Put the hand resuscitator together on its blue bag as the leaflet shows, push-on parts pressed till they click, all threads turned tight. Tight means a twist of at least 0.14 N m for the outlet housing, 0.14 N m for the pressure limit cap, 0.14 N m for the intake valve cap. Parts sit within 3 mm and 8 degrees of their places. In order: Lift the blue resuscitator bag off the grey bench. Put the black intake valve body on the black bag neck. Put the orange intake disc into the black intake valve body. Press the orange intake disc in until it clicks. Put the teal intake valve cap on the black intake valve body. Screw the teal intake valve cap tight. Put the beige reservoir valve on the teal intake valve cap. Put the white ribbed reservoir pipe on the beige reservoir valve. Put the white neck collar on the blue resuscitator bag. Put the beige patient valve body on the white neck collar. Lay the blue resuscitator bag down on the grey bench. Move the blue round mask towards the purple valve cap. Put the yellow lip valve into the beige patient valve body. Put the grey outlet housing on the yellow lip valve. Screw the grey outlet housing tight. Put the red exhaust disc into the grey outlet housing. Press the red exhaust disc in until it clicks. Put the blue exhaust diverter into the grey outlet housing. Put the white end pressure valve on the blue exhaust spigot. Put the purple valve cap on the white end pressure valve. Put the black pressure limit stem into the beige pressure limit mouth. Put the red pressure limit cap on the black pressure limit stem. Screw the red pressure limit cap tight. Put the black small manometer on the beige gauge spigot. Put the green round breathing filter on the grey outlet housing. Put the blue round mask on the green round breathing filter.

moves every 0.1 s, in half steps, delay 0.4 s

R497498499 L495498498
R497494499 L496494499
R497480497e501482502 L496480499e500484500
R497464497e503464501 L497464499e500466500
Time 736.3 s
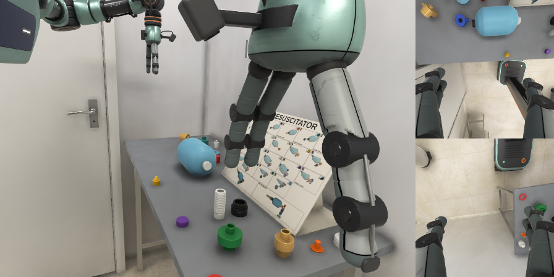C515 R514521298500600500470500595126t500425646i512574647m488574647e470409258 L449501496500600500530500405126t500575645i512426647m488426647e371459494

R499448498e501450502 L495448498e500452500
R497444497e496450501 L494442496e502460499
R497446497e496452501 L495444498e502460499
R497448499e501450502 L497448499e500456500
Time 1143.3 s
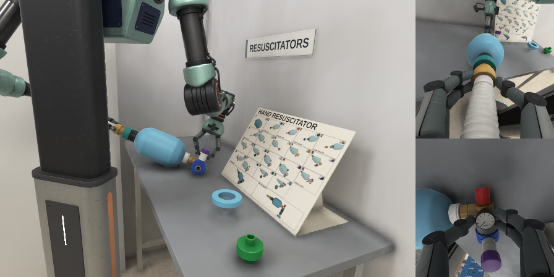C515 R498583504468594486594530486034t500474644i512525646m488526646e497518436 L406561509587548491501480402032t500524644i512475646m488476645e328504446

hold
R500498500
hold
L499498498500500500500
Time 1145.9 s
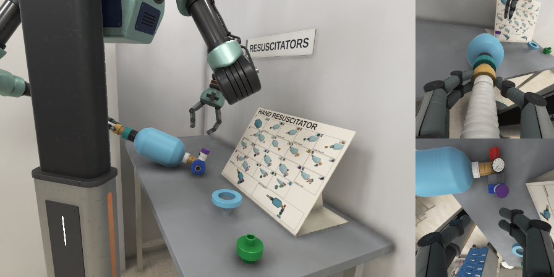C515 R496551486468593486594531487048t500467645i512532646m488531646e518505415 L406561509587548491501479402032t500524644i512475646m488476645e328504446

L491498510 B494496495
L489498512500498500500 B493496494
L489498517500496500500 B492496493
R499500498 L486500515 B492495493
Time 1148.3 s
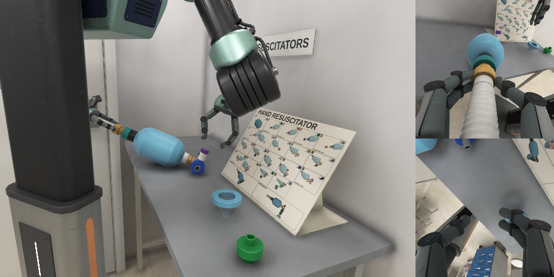C515 R507551443466594491591531473048t500467645i512532646m488531646e518505371 L405561510587548491501480402032t500524644i512475646m488476645e322498451

L478498529 B485491488
L478498529502496499500 B485491488
L480498526500494500500 B485492488
L481498524500494500500 B486492488
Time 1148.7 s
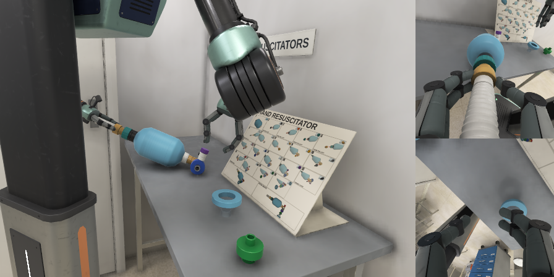C515 R509551433465594492590531469048t500467645i512532646m488531646e517505360 L405561510587548491502479402032t500524644i512475646m488476645e323497452

L480498526500494500500 B487492489
L481498526 B487492489
L483498525501496502500 B487493490
L485498522500496500500 B488493490
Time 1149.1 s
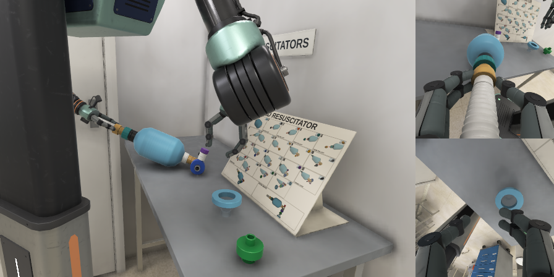C515 R510551423465593493589531466048t500467645i512532646m488531646e516505350 L405561510587548491502479402032t500524644i512475646m488476645e324496452

L484498521500496500500 B490494491
L484498521500496500500 B490494491
L487498517 B490495492
L487498517500496500500 B491495493
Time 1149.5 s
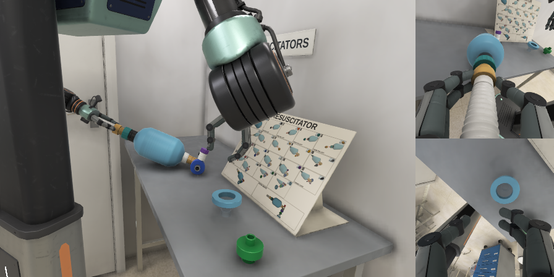C515 R511551414465594494588531463048t500467645i512532646m488531646e514505341 L405561510587548491502479402032t500524644i512475646m488476645e326495451

L489498512 B493495494
L489498512 B493496494
L491498512500498500500 B494496495
L494498508 B495497496
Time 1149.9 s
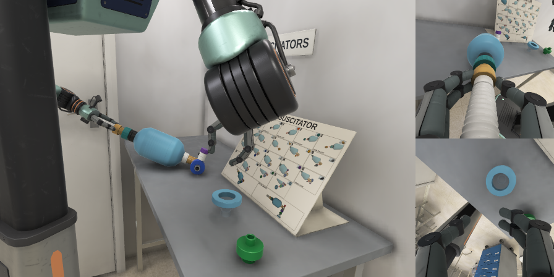C515 R511551407465594495587531461048t500467645i512532646m488531646e513505334 L405561510587548491501479402032t500524644i512475646m488476645e327494451

L494498506 B496497497
L498498505 B497499497
L497498503 B498499498
hold
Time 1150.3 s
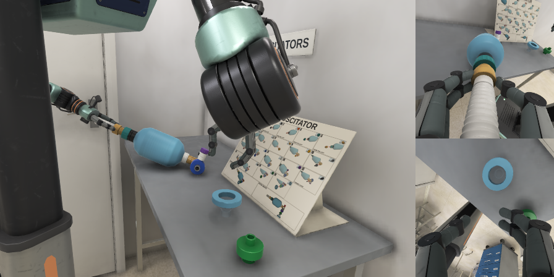C515 R512551403465594496586531460048t500467645i512532646m488531646e512505329 L405561510587548491502479402032t500524644i512475646m488476645e328494451

hold
L499498498
hold
hold
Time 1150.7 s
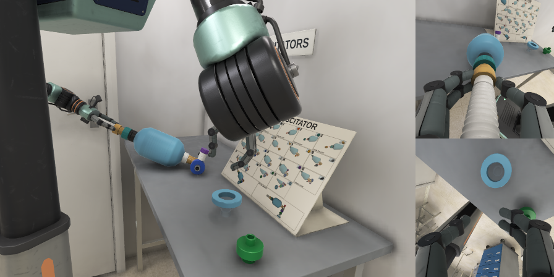C515 R512551401465594496586531459048t500467645i512532646m488531646e512505327 L405561510587548491501479402032t500524644i512475646m488476645e329494451

R503492497t500492500i500508500m500508500
R508486497t500486500i500514500m500515500
R513480495501500497500
R515480495i500508500 L499498498
R514488491503498497500m500503500 L497510499499498496500
R513496489503498497500 L498522501493496492500
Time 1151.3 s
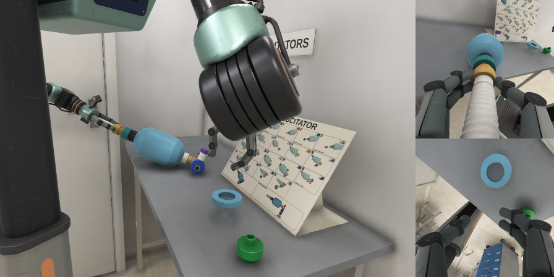C515 R512551401465593496586531459051t500465645i512533646m488533646e512505327 L405561510587548491501479402032t500524644i512475646m488476645e329494451

R512506485502496495500 L499530503485494488500
R512514485502496493500 L502530506476490487500
R511522483504496492500 L503526508469486490500
R510528480504496492500 L503520509463484492500
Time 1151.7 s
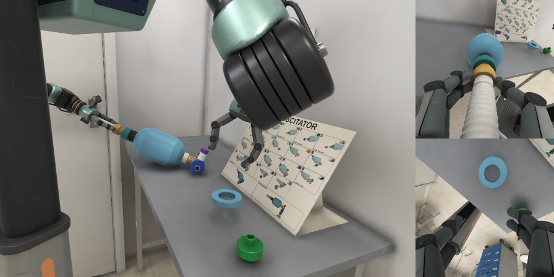C515 R515548400466594497587530460075t500453645i512546646m488546646e519500325 L405562510588547491502479402032t500524644i512475646m488476645e330494451

R510532475504494492500 L501518510459484493500
R512534473503492490500 L501518510458484494500
R511534471503492490500 L501516510458486494500i500534485
R509534471503490490500 L501514510459486493500
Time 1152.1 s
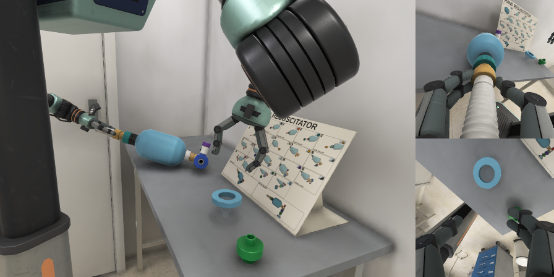C515 R517550398470596498589527463076t500453645i512546646m488546646e522496321 L405568511592538491505464407032t500524644i512475646m488476645e338501452

R510532469504488488500 L501508508458486496500
R510532469504488488500 L500502506459488498500
R509532465502488489500 L500494506458488500500
R509530465502486489500 L501490504458488500500
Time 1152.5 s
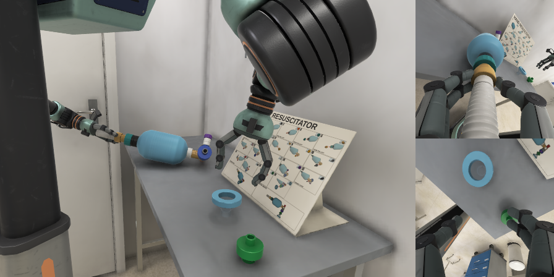C515 R520557393476597499592522468076t500453645i512546646m488546646e521492316 L405571513595530491512438423032t500524644i512475646m488476645e346505456

R508528463502484489500 L499486503458490502500
R508528461502484489500 L499484503456490501500
R508526461503484490500 L499484504456488501500
R508524461503482490500 L499486504458488500500
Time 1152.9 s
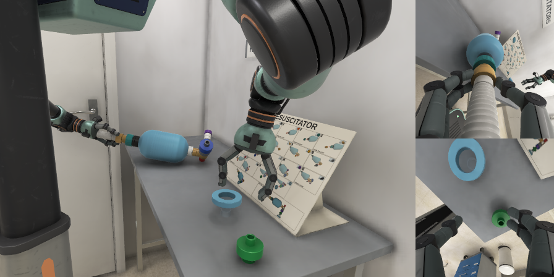C515 R522564387484599499596515476076t500453645i512546646m488546646e519488311 L406572515597525492516417446032t500524644i512475646m488476645e351506460

R505524460502480489500 L497486503458488502500
R503522461500480489500 L497486503458488502500
R501516468502484493500 L498488501466490501500
R502510476501488496500 L498490501477492500500
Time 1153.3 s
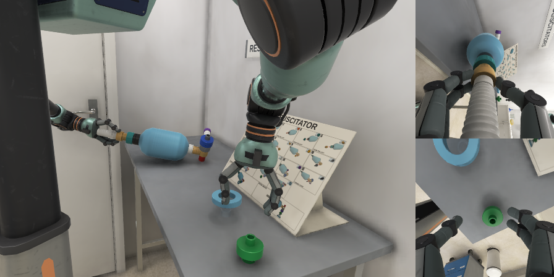C515 R524570379492600499599508488076t500453645i512546646m488546646e518483306 L406570516597523492520405475032t500524644i512475646m488476645e350506460

R502506487501492497500 L498494501487496500500
hold
R499498498
L499498498
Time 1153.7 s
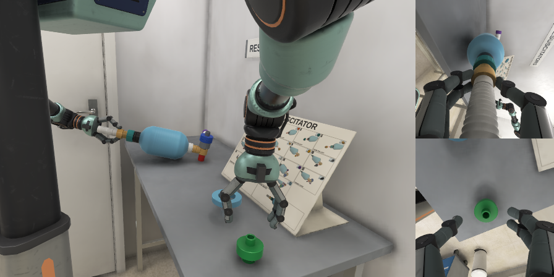C515 R525575372498600500600502501076t500453645i512546646m488546646e517478303 L406568517597521494522402504032t500524644i512475646m488476645e349506459

hold
R499502498
R499512498499500498500
R499522498
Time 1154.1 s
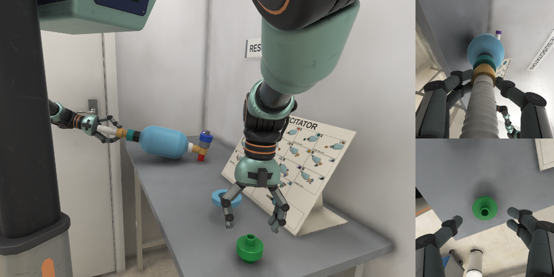C515 R526576371499600500600501505076t500453645i512546646m488546646e518477302 L406567518598521494522403510032t500524644i512475646m488476645e348505459

R497532499
R499538498
R500540500500502500500
R499540498
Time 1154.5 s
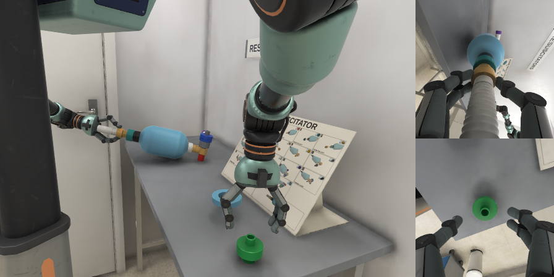C515 R526577370500600500600500505076t500453645i512546646m488546646e516478302 L406567518598521494522403510032t500524644i512475646m488476645e348505459

R497532499
R497522499
R500510500
hold
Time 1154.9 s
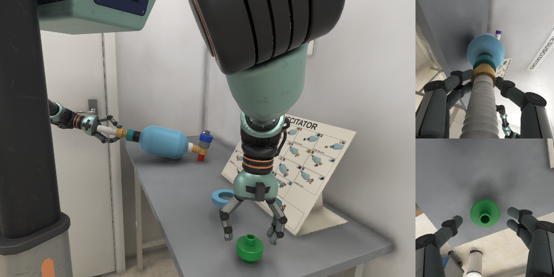C515 R525584371500600500600500504076t500453645i512546646m488546646e506487304 L406567518598521494522403510032t500524644i512475646m488476645e348505459

hold
hold
Rt500509500i500491500m500491500
Rt500512500i500488500m500488500
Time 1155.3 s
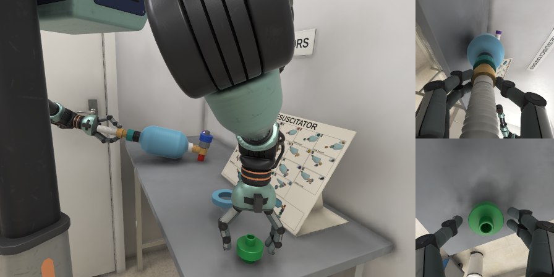C515 R525589371500600500600500504076t500453645i512546646m488546646e501491306 L406567518598521494522403510032t500524644i512475646m488476645e348505459

Rt500512500i500488500m500488500
Rt500505500i500496500m500496500
Rt500519496i500485498m500485498
Rt500534488i500474493m500473493
Rt500541481i500467489m500466489
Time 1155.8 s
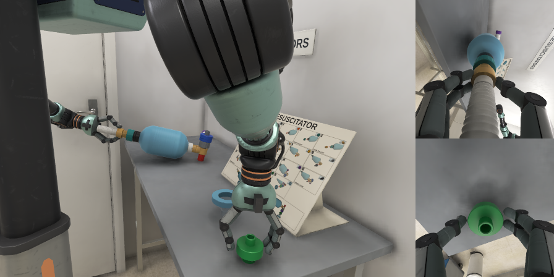C515 R525589371500600500600500504059t500462645i512537646m488537646e501491306 L406567518598521494522403510032t500524644i512475646m488476645e348505459

Rt500535485i500472491m500471491
Rt500531489i500474493m500473493
Rt500525493i500479495m500478495
Rt500521494i500482496m500481496
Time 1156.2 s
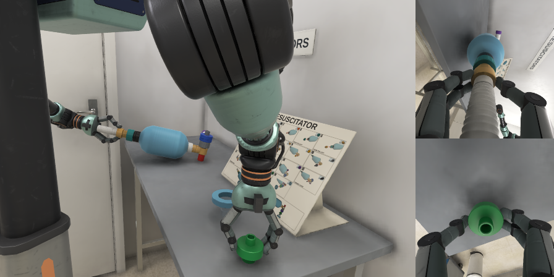C515 R525589371500600500600500504049t500468645i512533646m488534646e501491306 L406567518598521494522403510032t500524644i512475646m488476645e348505459

Rt500519495i500484496m500483496
Rt500518496i500485497m500483497
R501490497t500517496i500486497m500484497
R505472496t500517496m500485497
R509450495499500498500t500517496
R509432495
R506426498
R502428499
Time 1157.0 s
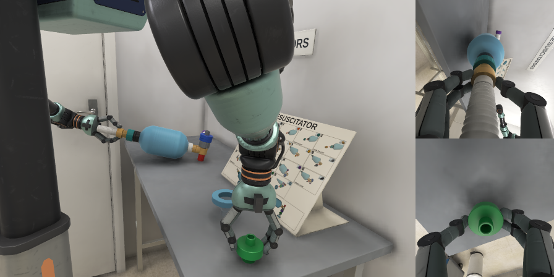C515 R525589371500600500600500504049t500467645i512533646m488534647e502491306 L406567518598521494522403510032t500524644i512475646m488476645e348505459

R496440499
R490456501501500502500
R490474501
R494488500501500502500
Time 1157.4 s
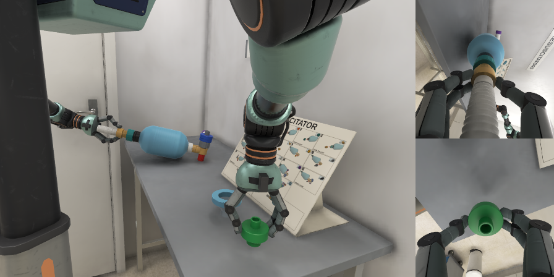C515 R527576370501600500600499504049t500467645i512533646m488534647e517478302 L406567518598521494522403510032t500524644i512475646m488476645e348505459

hold
hold
hold
L501498497
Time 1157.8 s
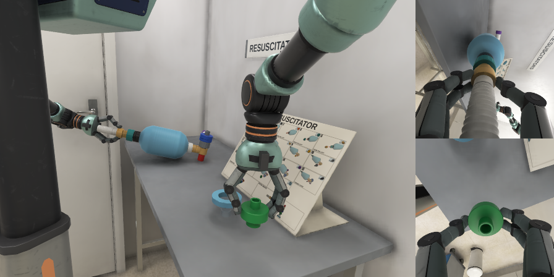C515 R526567371500600500600500504049t500467645i512533646m488534647e536462307 L406567518598521494522403510032t500524644i512475646m488476645e348505459

L506498498500502500500 B500500503
L511498496 B501501506
L518498496500504500500 B502502509
L522498496500506500500 B503502512
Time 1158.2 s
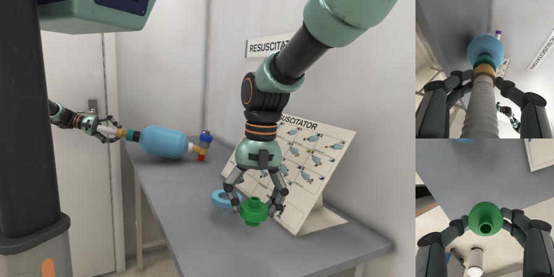C515 R525567370500600500600500504049t500467645i512533646m488534647e537461308 L406567518598521494522403510032t500524644i512475646m488476645e348505459

L528498496500506500500 B504503515
L534498494500508500500 B504503518
L538498493500508500500 B505504520
L540498492500508500500 B505504521
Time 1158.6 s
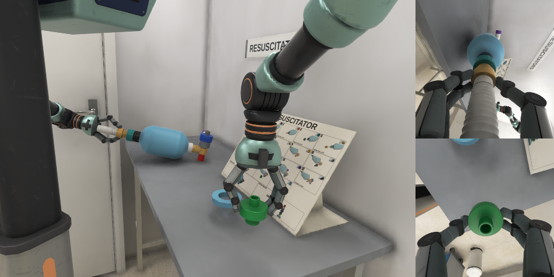C515 R526567372500600500600500505049t500467645i512533646m488534647e538461310 L406567517598521494522403510032t500524644i512475646m488476645e348506458

L543498491500508500500 B505504523
L544498493500510500500 B505504524
L545498490500510500500 B505504524
L545496490502510499500 B505505524
